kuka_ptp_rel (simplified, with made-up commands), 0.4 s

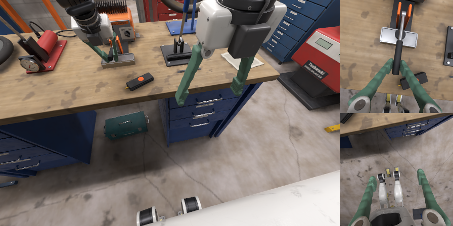R joints 167 26 -86 127 -84 41 -165, 408 -145 1043, 0 0 -100, 0 -100 0, 124. L joints 156 12 -114 81 -68 9 160, 746 120 963, 39 0 -92, 0 -100 0, 18. Torso joints 277. Camera 234 -15 1254, 54 -12 -83, -21 -98 0

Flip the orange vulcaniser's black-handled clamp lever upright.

R: PTP_REL {A1 0.12, A2 -0.04, A3 0.03, A4 -0.12, A5 -0.07, A6 0.12, A7 -0.10}
L: PTP_REL {A1 3.88, A2 -1.81, A3 0.97, A4 -7.17, A5 -1.32, A6 0.60, A7 -4.99}
L: GRIP(0.0)
SET_torso({t1 -1.0})
